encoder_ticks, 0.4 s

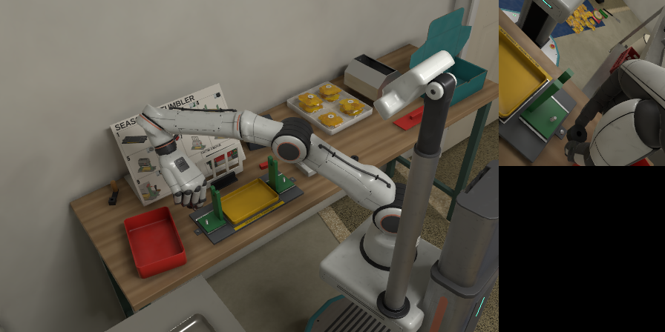R joints -29 49 45 -38 143 154, 576 340 115, 12 6 -99, -99 -1 -12, 11, tips 22 44 177, 22 89 178, 10 64 89, -14 60 80, -31 59 73. Torso joints 445. Base. Camera -387 925 1218, 57 -50 -66, -70 -71 -7
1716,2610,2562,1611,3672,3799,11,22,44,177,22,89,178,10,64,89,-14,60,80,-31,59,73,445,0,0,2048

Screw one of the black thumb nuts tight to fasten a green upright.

1719,2616,2638,1617,3673,3799,0,24,57,173,23,77,175,10,64,90,-14,61,79,-30,59,73,445,0,0,2048
